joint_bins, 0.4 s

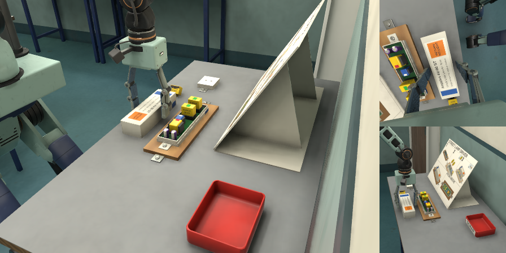R joints -28 24 -5 118 3 39 104, 417 167 835, 0 0 -100, -99 -11 0, 79. Torso joints 277. Camera 906 -416 1258, -45 71 -54, 86 52 -3

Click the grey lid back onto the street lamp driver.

128 130 128 128 128 127 128 78 128
